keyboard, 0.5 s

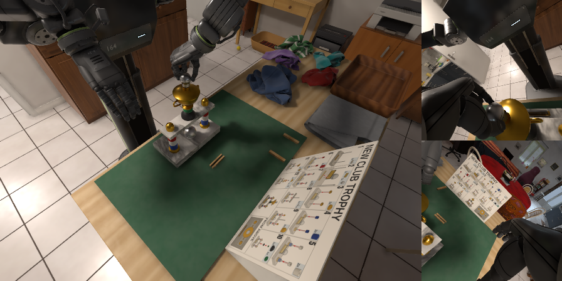R -196 303 342, -7 100 4, 77 7 -63, 81, tips 13 -13 102, 18 92 103, 3 92 104, -11 92 101, -23 89 85. L -63 339 490, 0 100 0, 99 0 -10, 18, tips 14 -19 104, 13 -60 105, 5 -38 53, -9 -36 47, -18 -35 43. Base. Camera 657, 2 79 61, 100 -3 0

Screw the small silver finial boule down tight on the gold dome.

L> q47 z6 thumb 0 8 1 index 0 -8 1 middle 0 1 2
